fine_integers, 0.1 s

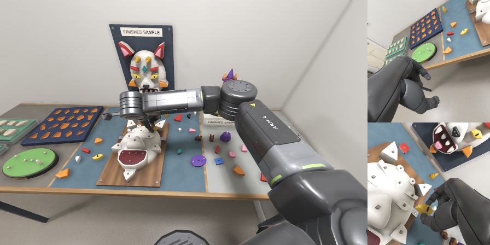R 532 -48 132, -4 -19 -98, 97 -25 0, 9, tips 15 31 124, 15 65 125, 7 45 63, -10 43 56, -22 41 51. L 274 420 225, 0 0 -100, -100 0 0, 24, tips 15 -20 124, 15 -74 125, 6 -44 74, -10 -40 66, -21 -39 59. Base. Camera 90 -26 552, 69 -27 -68, -35 -94 2
53225,-4756,13201,23810,18442,-2269,863,1542,3116,12391,1505,6453,12494,673,4504,6304,-1010,4328,5620,-2194,4143,5069,27430,42023,22516,22220,-22208,20,2447,1487,-1950,12424,1519,-7429,12505,631,-4366,7433,-999,-4001,6604,-2142,-3909,5939,0,0,0

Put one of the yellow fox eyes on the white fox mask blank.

54321,-2039,13132,23786,18525,-2181,0,1600,3998,12155,1628,5557,12261,672,4507,6297,-1021,4349,5615,-2156,4146,5059,27420,41979,22425,22204,-22205,20,2445,1460,-1949,12416,1561,-7412,12523,628,-4371,7499,-1005,-4002,6533,-2070,-3864,5948,-1,-2,0
